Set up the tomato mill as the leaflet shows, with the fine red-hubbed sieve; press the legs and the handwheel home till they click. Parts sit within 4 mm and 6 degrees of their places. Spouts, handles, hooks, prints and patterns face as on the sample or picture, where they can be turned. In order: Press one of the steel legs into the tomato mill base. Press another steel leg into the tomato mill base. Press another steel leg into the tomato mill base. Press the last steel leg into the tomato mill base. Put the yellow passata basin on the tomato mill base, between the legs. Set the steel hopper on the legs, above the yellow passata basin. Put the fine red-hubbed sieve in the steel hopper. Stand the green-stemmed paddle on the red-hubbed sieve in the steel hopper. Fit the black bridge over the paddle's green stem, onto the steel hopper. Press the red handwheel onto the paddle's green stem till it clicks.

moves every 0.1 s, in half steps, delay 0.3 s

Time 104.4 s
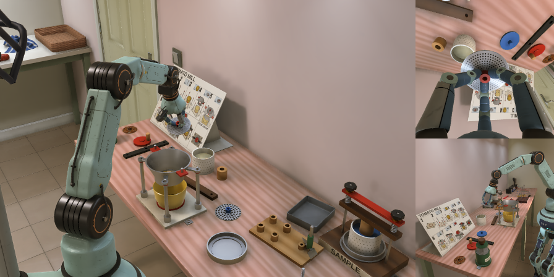C529 R471702642512593535449476583014t500484645i514507645m488507645e434619544

hold
Rt500511495i487490492m511495494
hold
hold
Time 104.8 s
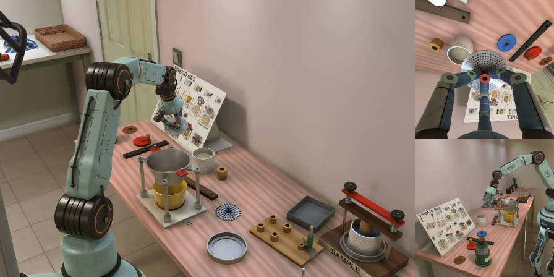C529 R471703643512593534449476583014t500484645i514507645m488507645e434619545

hold
R498492487499500501500
R498484470496500501500
R498474448493500502500
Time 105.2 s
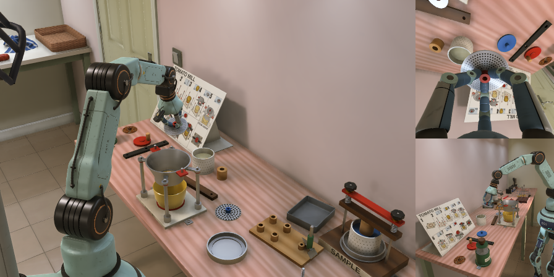C529 R471703643512593534449476583014t500484645i514507645m488507645e434619544

R496470432489500503500
R496468415487500504500
R494474405485500505500
R493486398483500506500
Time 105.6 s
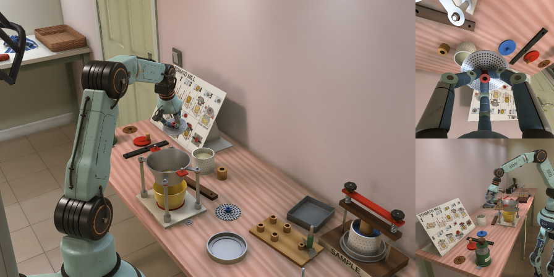C529 R471699635511595531449479584014t500484645i514507645m488507645e433616540

R494502400482500507500
R494518400479500507500
R496530404477500506500
R496538412479500507500
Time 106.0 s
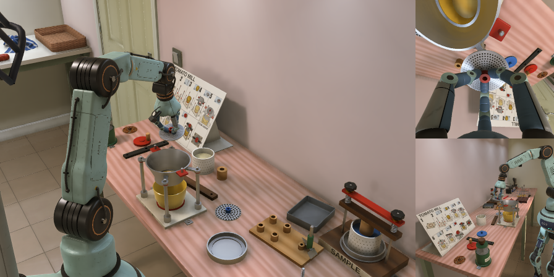C529 R469695611506598519450487586014t500484645i514507645m488507645e429608525

R497540428480500509500
R496532449483500506500
R498522468489500503500
R500512483i487491492m510494494
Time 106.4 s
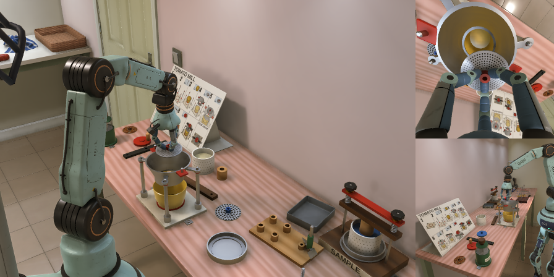C529 R469703592501600504450497587014t500484645i514507645m488507645e428606520

R500504494
R500500500499500501500
hold
hold
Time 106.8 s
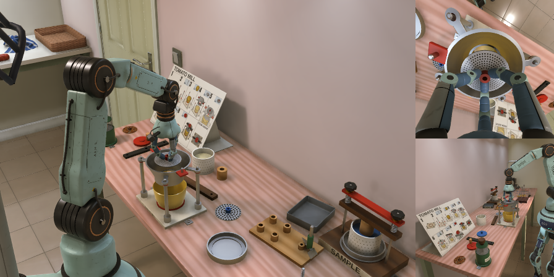C529 R468706587500600499450500587014t500484645i514507645m488507645e428606520

hold
R500514500499500499500
R500532500496500499500
R501550501
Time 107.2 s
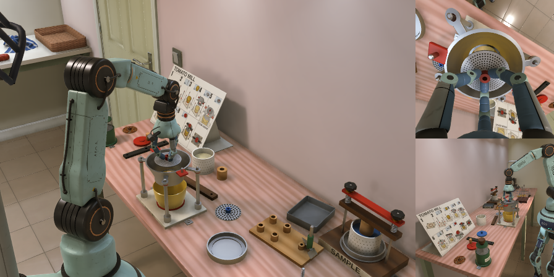C529 R468706587499600499450500587014t500484645i514507645m488507645e428606521

R500560500
R500552500
R500536500
R499518499
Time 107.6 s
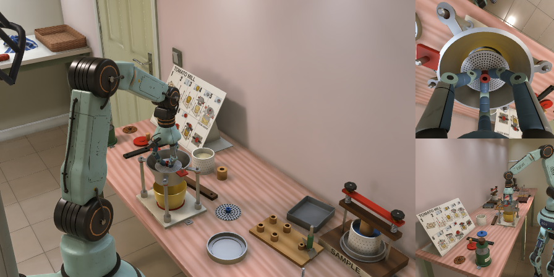C529 R468716587500600497450503587014t500484645i514507645m488507645e431608526

hold
R500500500
hold
hold
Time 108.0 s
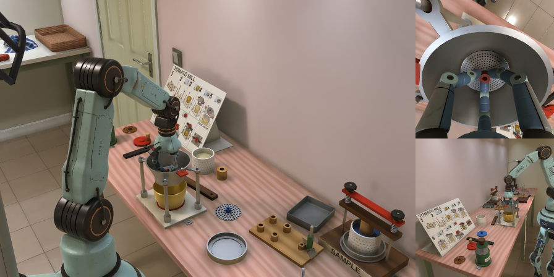C529 R468721587500600497450502587014t500484645i514507645m488507645e432609528

hold
R500502500
R501504501
R501508501500500497500
R500510500
R499510499
R500510500
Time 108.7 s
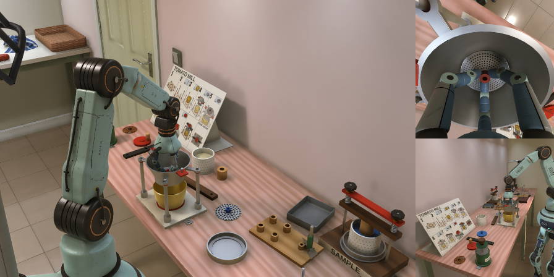C529 R469722587500600497450502587014t500484645i514507645m488507645e432610528

R500510500
R499508499t501511494m510494495
R500500500
hold
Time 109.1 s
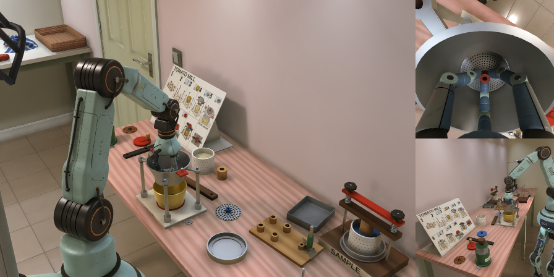C529 R469724587501600497450503587014t500484645i514507645m488507645e432610529

hold
hold
hold
hold
